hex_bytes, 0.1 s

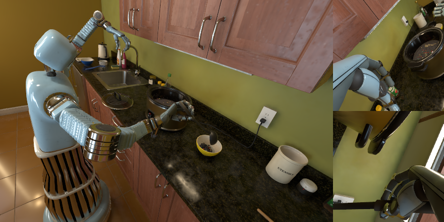R 180 409 653, 94 5 -35, 34 -43 84, 11, tips 16 74 126, 25 105 127, 6 98 125, -11 97 122, -27 100 106. L -320 233 1224, 0 100 0, -99 0 12, 46, tips 16 -58 127, 25 -120 127, 6 -121 127, -11 -121 123, -27 -124 106. Camera 652, 7 52 85, 99 -13 0

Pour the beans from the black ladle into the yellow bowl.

7A885C8358C0887828FFF800800800800800800800800800800800800800800800800800800800800800941800800800800800800800800800800800800800800800
